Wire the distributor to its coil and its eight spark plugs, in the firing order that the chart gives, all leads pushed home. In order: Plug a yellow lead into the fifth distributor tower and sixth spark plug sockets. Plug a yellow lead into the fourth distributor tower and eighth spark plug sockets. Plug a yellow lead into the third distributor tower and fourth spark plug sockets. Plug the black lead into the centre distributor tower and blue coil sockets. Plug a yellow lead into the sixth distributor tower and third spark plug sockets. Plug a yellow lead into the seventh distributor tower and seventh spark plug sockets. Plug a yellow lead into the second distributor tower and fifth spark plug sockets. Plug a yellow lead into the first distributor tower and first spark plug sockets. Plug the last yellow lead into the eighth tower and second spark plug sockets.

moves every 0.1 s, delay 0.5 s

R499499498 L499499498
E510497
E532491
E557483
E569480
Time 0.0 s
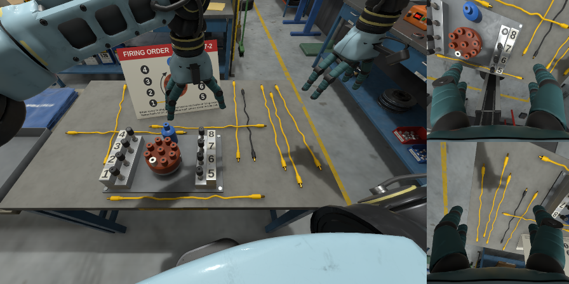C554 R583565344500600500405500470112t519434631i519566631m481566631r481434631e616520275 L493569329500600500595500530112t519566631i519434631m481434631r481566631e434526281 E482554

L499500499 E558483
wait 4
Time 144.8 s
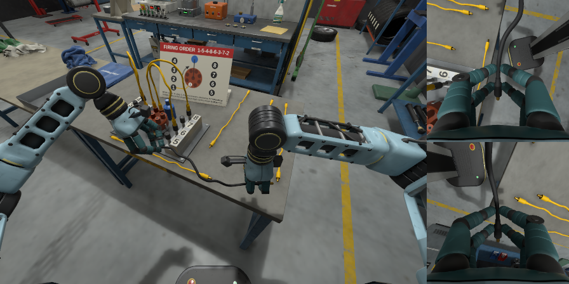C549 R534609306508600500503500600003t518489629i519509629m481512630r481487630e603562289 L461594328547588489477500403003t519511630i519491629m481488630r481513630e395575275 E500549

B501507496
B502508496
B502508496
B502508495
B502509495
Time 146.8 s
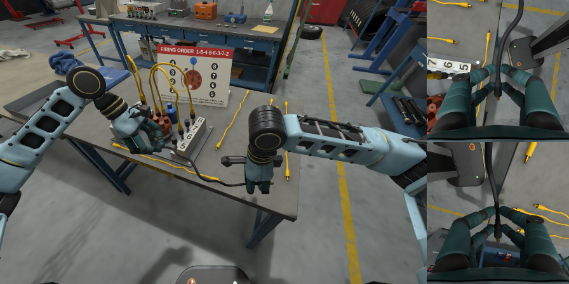C549 R534609306508600500503500600003t518489629i519509629m481512630r481487630e604562288 L461594327547588489477500403003t519511629i519491629m481488630r481513630e396575275 E500549

B503510494
B502510494
B502510494
B502510494
B502510495
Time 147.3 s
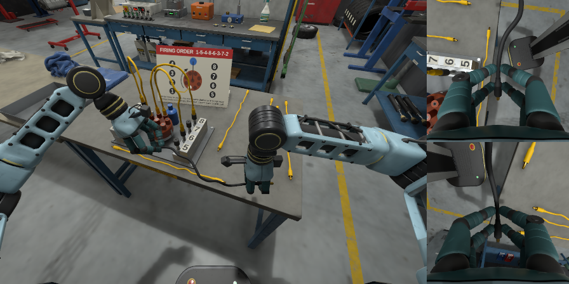C549 R534609306508600500503500600003t518489629i519509629m481512630r481487630e604562289 L461594327547588489477500403003t519511629i519491629m481488630r481513630e396575275 E500549

B501509495
B502509495
B502508495
B502508496
B501507496
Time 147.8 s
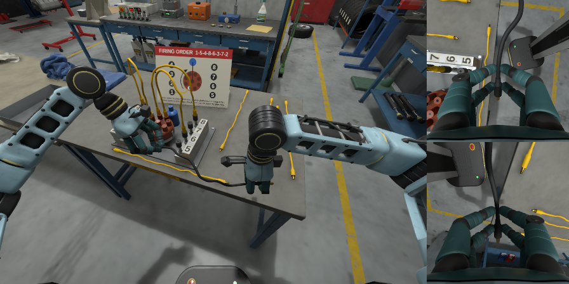C549 R534609306508600500503500600003t518489629i519509629m481512630r481487630e603562288 L461594327547588489477500403003t519511629i519491629m481488630r481513630e395575275 E500549

B501507496
B501507496
B501506497
B501505497
B501505497
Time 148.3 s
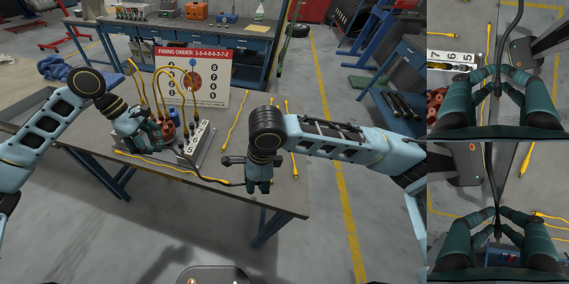C549 R534609306508600500503500600003t518489629i519509629m481512630r481487630e604562288 L461594327547588489477500403003t519511629i519491629m481488630r481513630e395575275 E500549

Li500531480 B501505497
B501504498
hold
B501502499
hold
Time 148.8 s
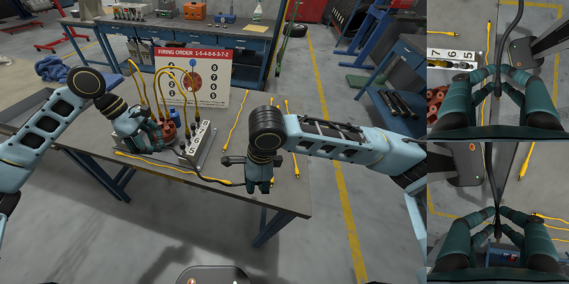C549 R534609306508600500503500600003t518489629i519509629m481512630r481487630e604562288 L461594327547588489477500403003t519511629i519491629m481488630r481513630e395575275 E500549

hold
B500501499
B501505497
B502512493
B504522488
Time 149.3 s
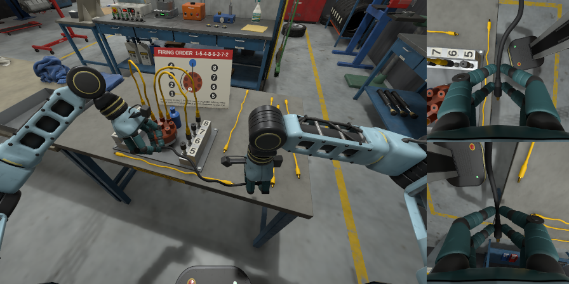C549 R534609306508600500503500600003t518489629i519509629m481512630r481487630e603562288 L461594327547588489477500403003t519511629i519491629m481488630r481513630e395575275 E500549

B506531482
B509539478
B510547474
B512553470
B513558467
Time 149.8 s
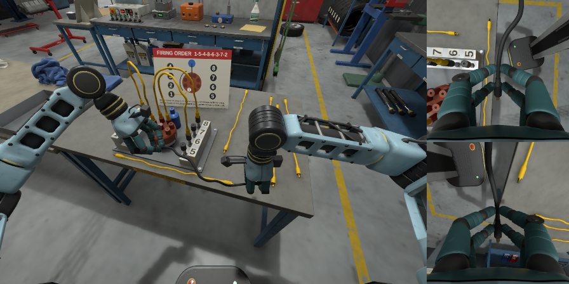C549 R533609306508600500503500600003t518489629i519509629m481512630r481487630e603562289 L460594328546588489477500403003t519511629i519491629m481488630r481513630e395575275 E500549

B514561465
B515563463
B515564463
B515564464
B514561465
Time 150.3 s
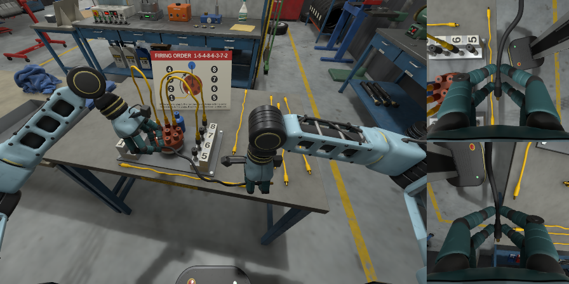C549 R534609306508600500503500600003t518489629i519509629m481512630r481487630e605562289 L461594328547588489477500403003t519511630i519491629m481488630r481513630e397575274 E500549

B513557467
B512553470
B510547474
B508539478
B506530482
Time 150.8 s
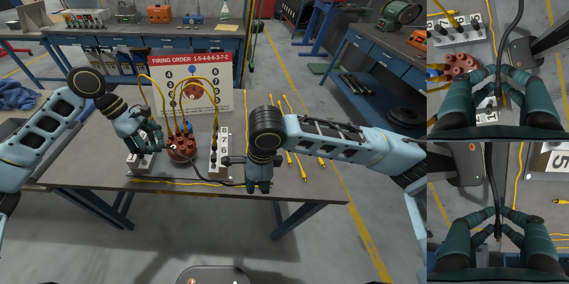C549 R534609306508600500503500600003t518489629i519509629m481512630r481487630e606562289 L461594328547588489477500403003t519511630i519491629m481488630r481513630e398575273 E500549

B505521487
B503512493
hold
hold
B500500500
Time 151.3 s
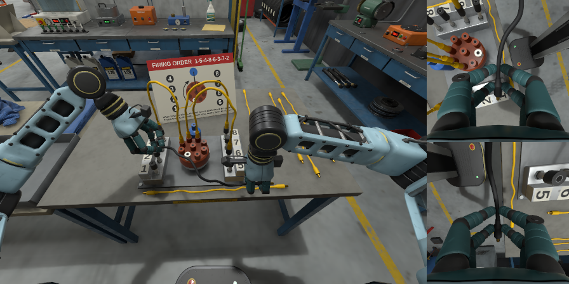C549 R534609306509600500503500600003t518489629i519509629m481512630r481487630e604562288 L461594327547588489477500403003t519511630i519491629m481488630r481513630e396575275 E500549

B500502499
B500503499
B501503498
B501504498
B501505497
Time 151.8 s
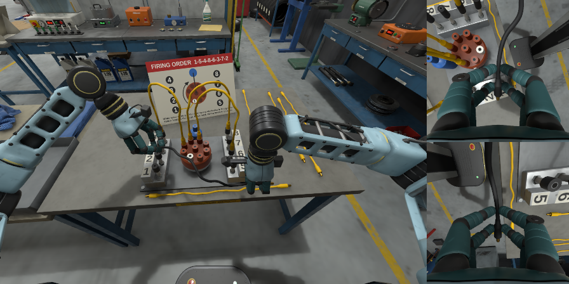C549 R534609306508600500503500600003t518489629i519509629m481512630r481487630e603562288 L461594327547588489477500403003t519511630i519491629m481488630r481513630e395575275 E500549

B501505497
B501505497
B501506497
B501506496
B501507496
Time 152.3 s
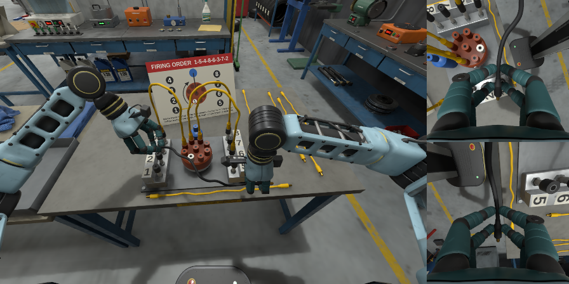C549 R534609306508600500503500600003t518489629i519509629m481512630r481487630e603562288 L461594327547588489477500403003t519511629i519491629m481488630r481513630e395575275 E500549

B502508496
B502508496
B502508495
B501509495
B502509495
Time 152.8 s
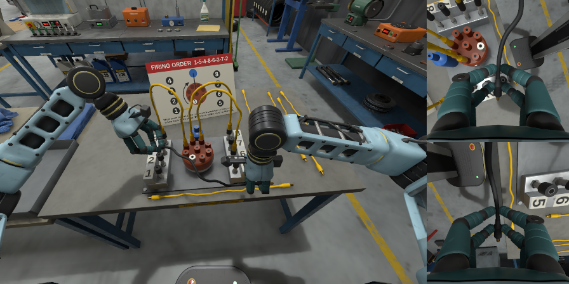C549 R534609306508600500503500600003t518489629i519509629m481512630r481487630e603562288 L461594327547588489477500403003t519511629i519491629m481488630r481513630e395575275 E500549

B502509495
B502510494
B502510494
B502510494
B502511494
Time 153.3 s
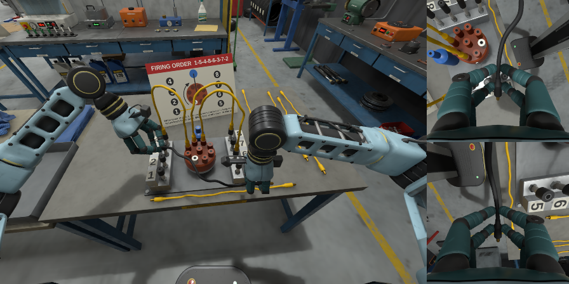C549 R534609306508600500503500600003t518489629i519509629m481512630r481487630e603562288 L461594327547588489477500403003t519511629i519491629m481488630r481513630e395575275 E500549

B502511494
B502511494
B502511494
B502511494
B503511494
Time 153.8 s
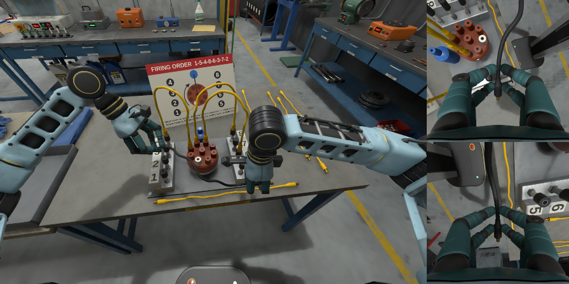C549 R534609306508600500503500600003t518489629i519509629m481512630r481487630e603562288 L461594327547588489477500403003t519511629i519491629m481488630r481513630e395575275 E500549

B503511493
B502511493
B502511494
B502511494
B502511494
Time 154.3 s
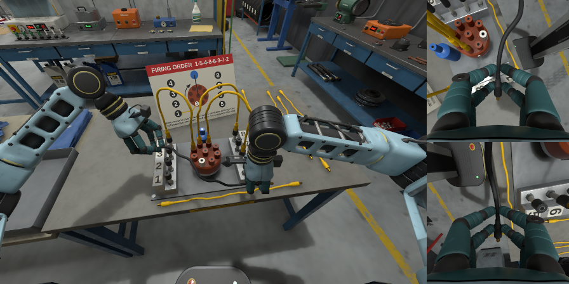C549 R534609306508600500503500600003t518489629i519509629m481512630r481487630e604562288 L461594327547588489477500403003t519511629i519491629m481488630r481513630e396575275 E500549

B502510494
B502510494
B502510495
B502510495
B502509495
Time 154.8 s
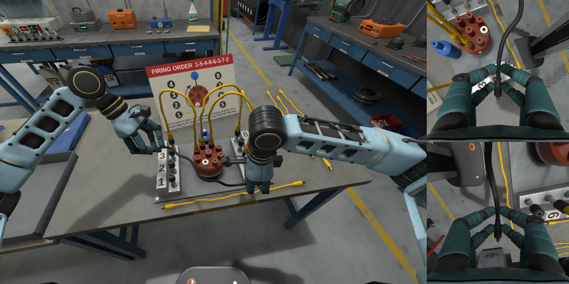C549 R534609306508600500503500600003t518489629i519509629m481512630r481487630e604562289 L461594327547588489477500403003t519511629i519491629m481488630r481513630e395575275 E500549

B502509495
B502508495
B502508495
B501508496
B501507496
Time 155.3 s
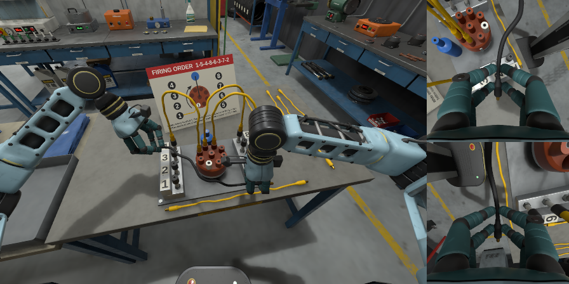C549 R534609306508600500503500600003t518489629i519509629m481512630r481487630e603562288 L461594327547588489477500403003t519511629i519491629m481488630r481513630e395575275 E500549

B501506496
B501506496
B501506497
B501505497
B501504498
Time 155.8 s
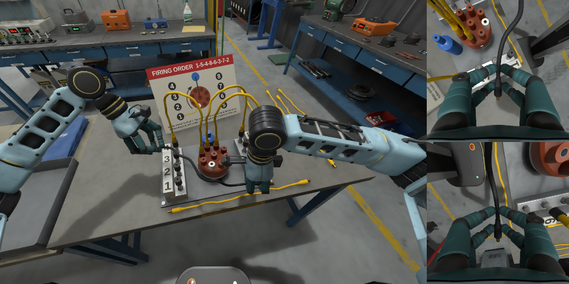C549 R534609306508600500503500600003t518489629i519509629m481512630r481487630e603562288 L461594327547588489477500403003t519511629i519491629m481488630r481513630e395575275 E500549

B501504498
B501503498
B501503498
hold
B500501499
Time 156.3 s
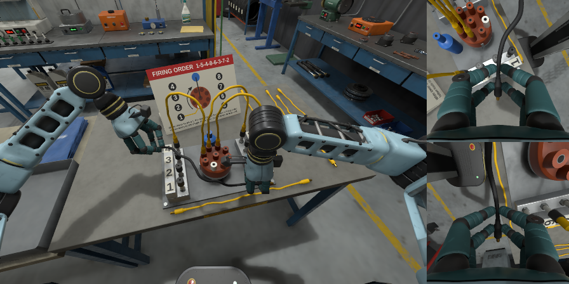C549 R534609306508600500503500600003t518489629i519509629m481512630r481487630e603562288 L461594327547588489477500403003t519511629i519491629m481488630r481513630e395575275 E500549

hold
B501505497
B503517491
B506531483
B509541477
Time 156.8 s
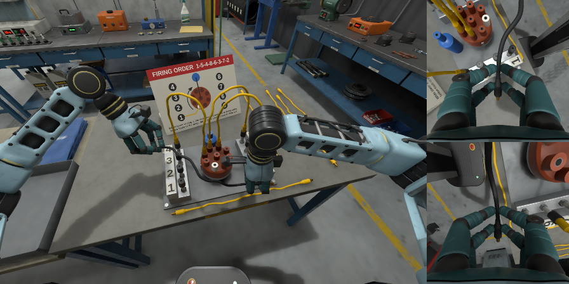C549 R534609306508600500503500600003t518489629i519509629m481512630r481487630e603562288 L461594327547588489477500403004t519511629i519491629m481488630r481513630e395575275 E500549

B510544475
B509540478
B506527485
B502511493
hold
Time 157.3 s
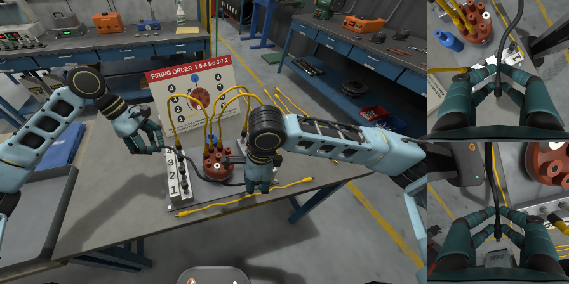C549 R533609306508600500503500600003t518489629i519509629m481512630r481487630e602562289 L460593328546588489477500403004t519511629i519491629m481488630r481513630e395575274 E500549

hold
hold
hold
hold
L499500499
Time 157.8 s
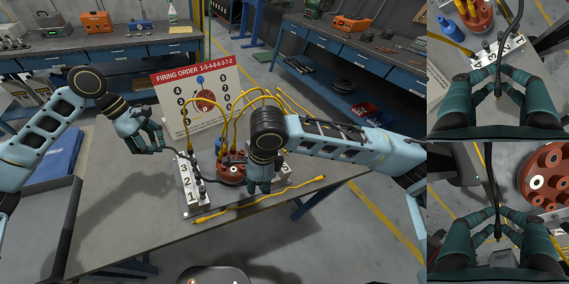C549 R535608305509600500503500600003t518489629i519509629m481512630r481487630e606562287 L462594327547588488477500403004t519511629i519491629m481488630r481513630e397575275 E500549

hold
hold
hold
hold
R499498498 L499499499
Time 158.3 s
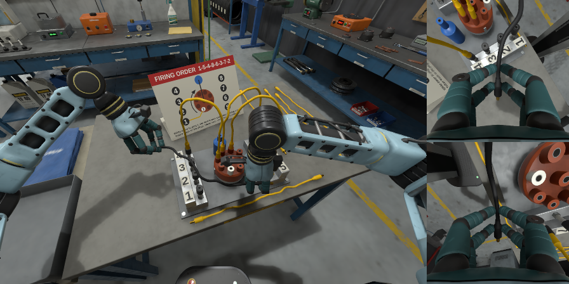C549 R534609306509600500503500600003t518489629i519509629m481512630r481487630e604562288 L461594327547588489477500403004t519511629i519491629m481488630r481513630e396575275 E500549

R494490491500501503500 L494494497500501497500
R488481485501503507500 L489487497499502494500
R478471486501505512500 L487480504498503492500
R470466493501506516500 L488475513498504492500
R466467505501506519500 L493474523498504492500e512487521
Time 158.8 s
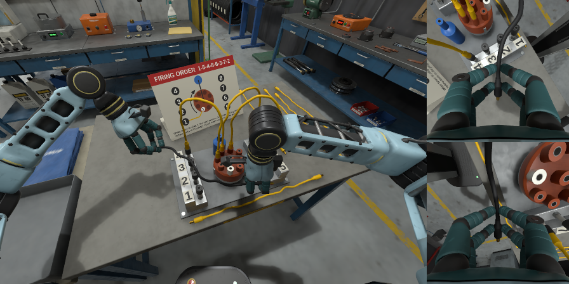C549 R534609306508600500503500600003t518489629i519509629m481512630r481487630e603562288 L461594327547588489477500403004t519511629i519491629m481488630r481513630e395575275 E500549

R467472515501506521500 L498477530498504493500e516484525
R471477521502507521500 L503481532498503494500e520484527
R475481523503507521500 L507485531498503494500e521484525
R480485522503507521500 L510489528498501493500e521485524
R485489521504507521500 L512492526498500492500e520487520
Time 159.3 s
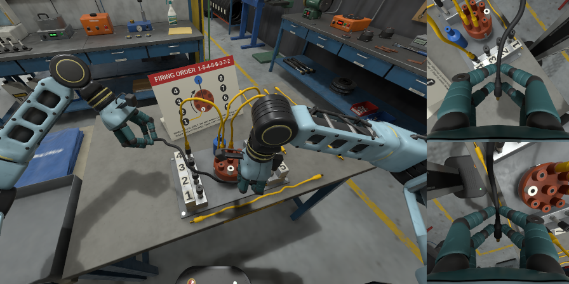C549 R525598302493600502509499600003t518489629i519509629m481512630r481487630e603561290 L456586330554583485473500404003t519511629i519491629m481488630r481513630e395573276 E500549

R490491519505507521500 L514496523498499491500e521493518
R495493518505507521500 L516499521498498490500
R500495515506507521500 L518502519498498490500
R503497514506507520500 L520504517497497489500
R506499512506507520500 L522506514497496488500
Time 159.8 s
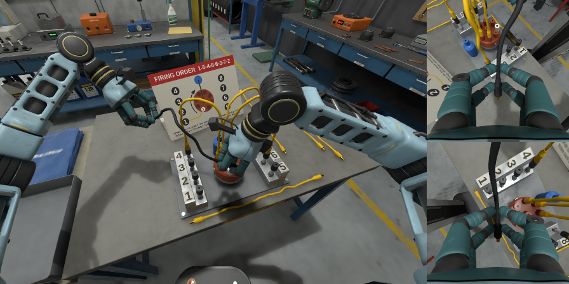C549 R513590310467594506518500598003t518489629i519509629m481512630r481487630e602562289 L457580342561576479468499405003t519511629i519491629m481488630r481513630e402567286 E500549

R509500511506507520500 L523508512497496487500
R511501509507508520500 L524510511497496486500
R512503508508508519500 L524511510497495486500
R513504507508508519500 L526512508496495486500
R514505506508508519500 L527514507496495485500
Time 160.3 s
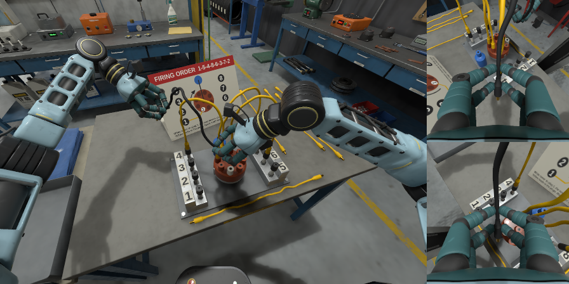C549 R510586318441579517528500596003t518489629i519509629m481512630r481487630e610567281 L464579352573565477470500405003t519511629i519491629m481488630r481513630e411565292 E500549

R514506506508508518500 L528515506497495485500
R514508506509508518500 L529516505497494485500
R513510506510508518500 L531517504498494484500
R512511506510507518500 L533519503498494484500
R510512505509507516500 L533519502498495485500
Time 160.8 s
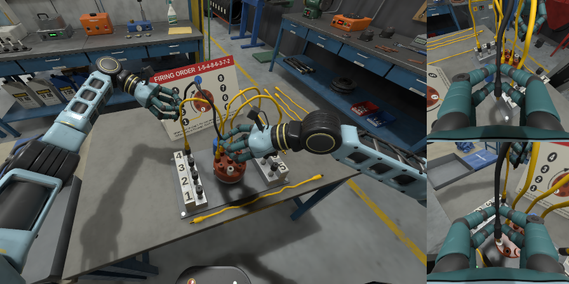C549 R515587324422553534540500592003t518489629i519509629m481512630r481487630e620571266 L476584358587545479476499403004t519511629i519491629m481488630r481513630e418571294 E500549

R507513506508507514500e496523486 L532518501498495487500
R504515507508506511500e486546480 L531517500498496488500
R502517508507506510500e475564473 L531516499499496489500
R499520510506505508500e469564474 L532515498499497491500
R495522510505505507500e466555480 L531515498500498493500
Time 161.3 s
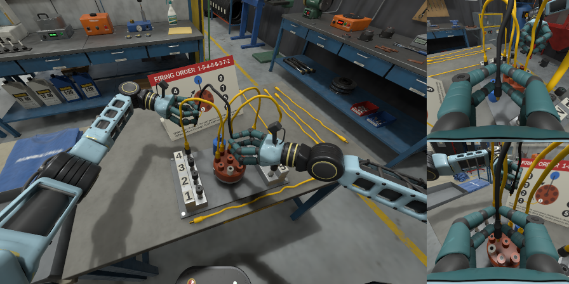C549 R520590327416524549550501586003t518489629i519509629m481512630r481487630e626570253 L490591361596522484484500401004t519511629i519491629m481488630r481513630e425580294 E500549

R493516507e474535490 L522510498500499496500
Re486517496 L511505498
hold
hold
hold
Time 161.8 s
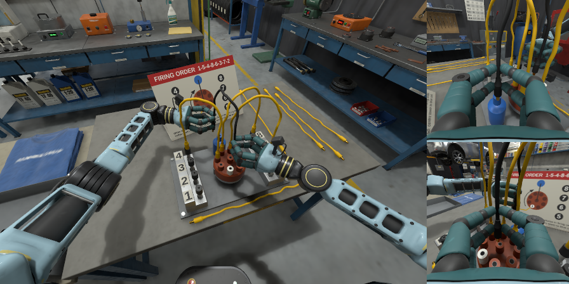C549 R522596331418506557557501582003t518490629i519509629m481512630r481487630e619589244 L503597361599505488489500401004t519511629i519491629m481488630r481513630e434587292 E500549

hold
hold
L499499499
R499500500 L498499499
hold
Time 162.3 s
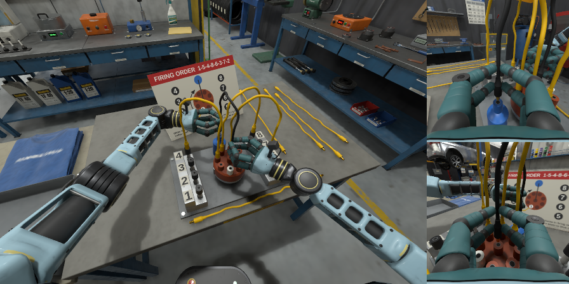C549 R520600333419502559559501581003t518490629i519509629m481512630r481487630e613598241 L509600361599502489489500401004t519511629i519491629m481488630r481513630e439587292 E500549

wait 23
R500502498 L501502498
R501504498501500501500 L502505497
R501506498 L502506497
R500507499 L501506497
R499507499 L500506498
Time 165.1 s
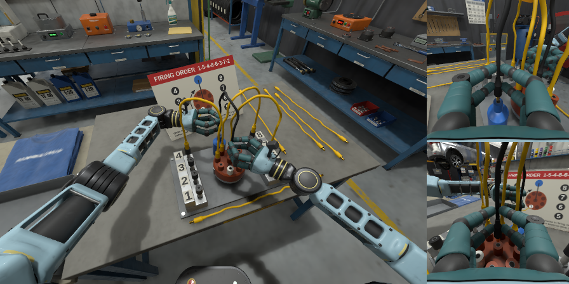C549 R520600334419502559559501581003t518490629i519509629m481512630r481487630e613598241 L508600361599502489489500401004t519511629i519491629m481488630r481513630e439587292 E500549

R499507499 L499507499
R500505499 L499505499
hold
L500501498
hold
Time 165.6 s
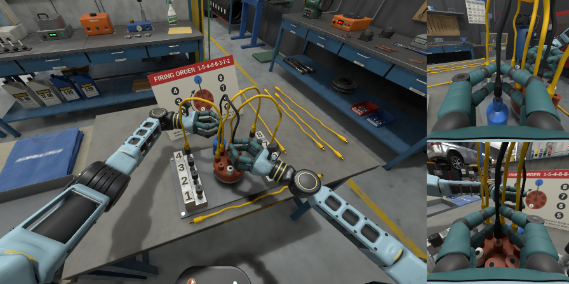C549 R520602333419501559559500581003t518490629i519509629m481512630r481487630e610601239 L509602361599502489489500401004t519511629i519491629m481488630r481513630e440587293 E500549

hold
hold
hold
hold
R499505499 L499504499
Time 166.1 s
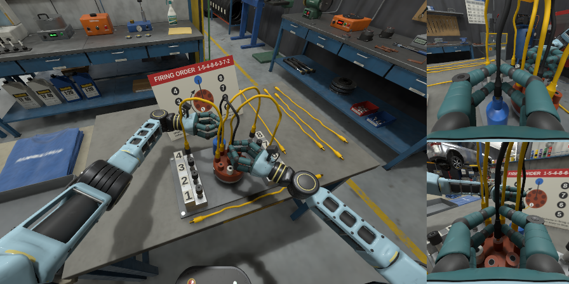C549 R520604334419501559559500581003t518490629i519509629m481512630r481487630e608603238 L509604361599502489489500401004t519511629i519491629m481488630r481513630e441587293 E500549

R499508499501500500500 L500508499
R500511499 L500511499
R499511500 L500511499
R499512500 L500512498
R499512501 L500512499
L500511500r500466479
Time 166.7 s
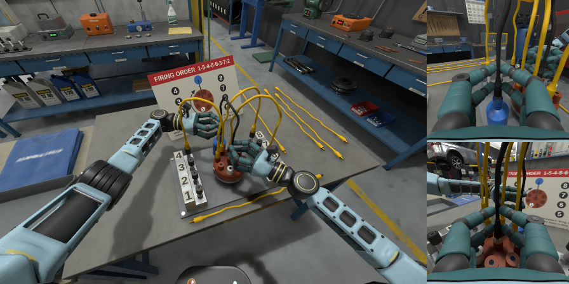C549 R520604334419500559559500581003t518490629i519509629m481512630r481487630e608603238 L509604361599502489489500401004t519511629i519491629m481488630r481513630e441587293 E500549

hold
R500505500 L500505500i500530480
R500502500 L500502500r500467479
R499499500 L500499500
R499497500 L500497499m500534478
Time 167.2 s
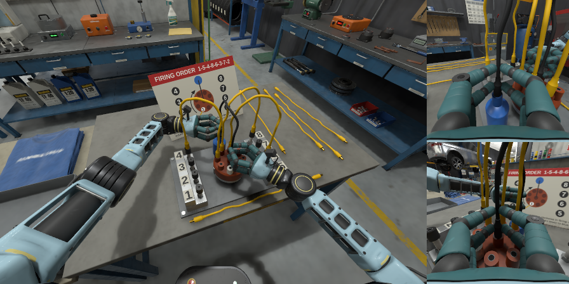C549 R520607334419499559559499581003t518490629i519509629m481512630r481487630e604606237 L509607362599501489489501401004t519511629i519491629m481488630r481512630e444585296 E500549

R500497500e506494504 L500497499
hold
hold
hold
Lt500480489
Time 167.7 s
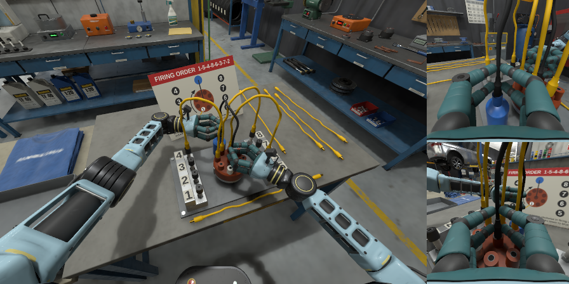C549 R521607334419499559559499581003t518490629i519509629m481512630r481487630e605605237 L509607362599502489489500401004t519511629i519491629m481488630r481513630e443585295 E500549

Ri500470481m500467479 Li500530481m500533479r500467480
Rt501514493i500478488m500475486r500527486 Lt500486493i500522488m500525486r500475487
Rt501502499i500495498m500492497r500509496 Lt500498498i500505497m500508496r500491496
Rt501493502i500508502m500505501r500496501 Lt500507501i500492501m500495500r500504500
Rt501492502i500510502m500507501r500494500 Lt500508502i500490502m500493501r500506501
Rt500491502i500511502m500507501r500495500 Lt499509502i500489502m500493501r500506501
Rt500496501i500506501r500496500 Lt500504501i500494501
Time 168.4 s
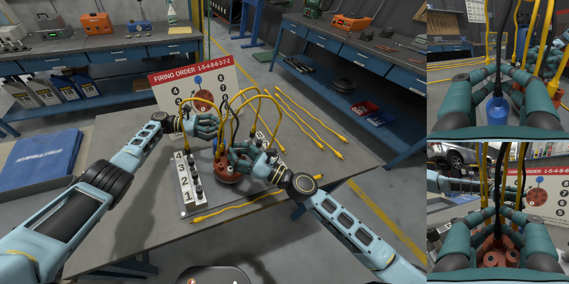C549 R521606333419500559559500581004t518489629i519509629m481512630r481487631e606604236 L509606361599502489489500401004t519511630i519491629m481488630r481513630e442586293 E500549

Rt500499500i500502500m500502500r500499500 Lt500501500i500498500m500499500r500501500
Lt500499500
R502499496m500499500 L496499499
R506498493 L490498499
R515496487 L480495500
R523494482 L470493501
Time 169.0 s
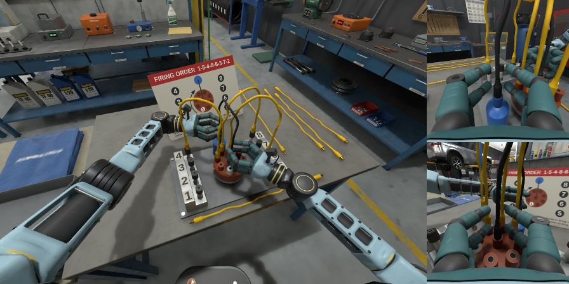C549 R521606333419500559559500581022t519481631i519519631m481519631r481481631e606604236 L509606361599502489489500401023t519520631i519481631m481481631r481519631e442586293 E500549

R533488477499498499500 L457488503501500501500
R540482476498497498500 L448484504501500502500
R543480479497494496500 L443479505501499505500
R543482485496492494500 L443475506500499507500
R542487493495489491500 L445472506501499510500
